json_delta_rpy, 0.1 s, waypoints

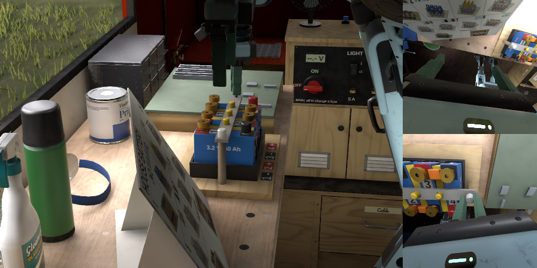R 413 -122 152, 1 0 -100, 26 -97 0, 17. L 375 339 345, 0 0 -100, 0 -100 0, 110. Base. Camera 228 1389 669, 16 -91 -39, -99 -17 -2

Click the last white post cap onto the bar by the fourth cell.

{"right": {"position": {"x": 0.0, "y": -0.3, "z": -13.1}, "rotation": {"roll": -0.3, "pitch": -0.2, "yaw": 0.1}, "grip": 0.00}, "left": {"position": {"x": 0.0, "y": 0.1, "z": 0.4}, "rotation": {"roll": 0.0, "pitch": -0.2, "yaw": 0.0}}, "base": {"forward": -0.1, "left": 0.4, "turn_left": 0.0}}
